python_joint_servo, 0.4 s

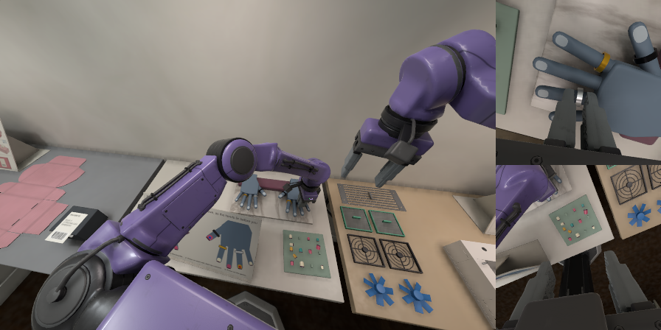R joints 141 32 65 97 96 112 -160, 447 -111 420, -1 0 -100, 0 -100 0, 60. L joints 104 -12 37 58 -23 -66 -1, 559 -33 73, 0 0 -100, 92 40 0, 12. Torso joints 809. Base. Camera 124 32 705, 63 27 -73, 40 -92 0
right.servo_j([2.465, 0.553, 1.134, 1.693, 1.677, 1.950, -2.796])
right.gripper.move(0.060)
left.servo_j([1.814, -0.213, 0.645, 1.008, -0.397, -1.149, -0.023])
left.gripper.move(0.012)
torso.move(0.809)
base.move(0.000, 0.000, 0.000)

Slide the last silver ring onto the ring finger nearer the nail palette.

left.servo_j([1.865, -0.222, 0.645, 1.102, -0.406, -1.100, 0.017])
